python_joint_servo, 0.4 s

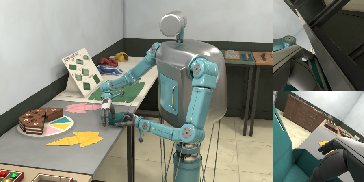R joints 30 46 -38 111 74 -50 -14, 438 -121 825, -6 33 -94, 61 76 23, 96, tips 14 -8 122, 21 106 124, 4 106 125. L joints 27 18 -73 97 5 3 -69, 379 -142 823, 82 -56 -5, 56 83 -3, 96, tips 15 18 121, 21 -107 124, 4 -108 125. Torso joints 271. Base. Camera 990 1576 1598, -37 -88 -31, -92 39 0
right.servo_j([0.518, 0.797, -0.668, 1.942, 1.285, -0.865, -0.241])
right.gripper.move(0.096)
right.move_thumb(0.014, -0.008, 0.122)
right.move_index(0.021, 0.106, 0.124)
right.move_middle(0.004, 0.106, 0.125)
left.servo_j([0.472, 0.321, -1.269, 1.701, 0.081, 0.059, -1.200])
left.gripper.move(0.096)
left.move_thumb(0.015, 0.018, 0.121)
left.move_index(0.021, -0.107, 0.124)
left.move_middle(0.004, -0.108, 0.125)
torso.move(0.271)
base.move(0.000, 0.000, 0.000)

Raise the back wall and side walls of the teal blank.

right.servo_j([0.505, 0.797, -0.666, 1.934, 1.297, -0.848, -0.263])
right.gripper.move(0.081)
right.move_thumb(0.015, 0.006, 0.127)
right.move_index(0.021, 0.093, 0.127)
right.move_middle(0.004, 0.099, 0.126)
left.servo_j([0.396, 0.370, -1.253, 1.767, 0.052, 0.061, -1.224])
left.move_thumb(0.015, 0.019, 0.121)
left.move_index(0.022, -0.109, 0.123)
left.move_middle(0.004, -0.109, 0.124)
